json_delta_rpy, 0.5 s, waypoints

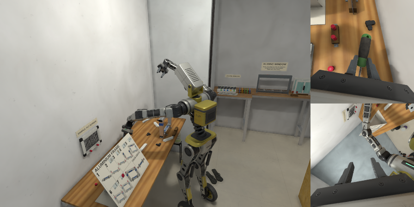R 424 64 633, -47 81 -34, -28 -51 -82, 50. L 482 500 61, -13 53 -84, 98 20 -3, 26. Base. Camera -927 1145 1061, 74 -55 -39, -62 -79 -6

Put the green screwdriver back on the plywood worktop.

{"right": {"rotation": {"roll": 0.1, "pitch": 0.1, "yaw": 0.0}}, "left": {"position": {"x": -1.8, "y": 17.4, "z": -27.9}, "rotation": {"roll": 4.8, "pitch": -0.8, "yaw": 5.1}, "grip": 0.00}, "base": {"forward": 0.2, "left": 0.0, "turn_left": 0.0}}
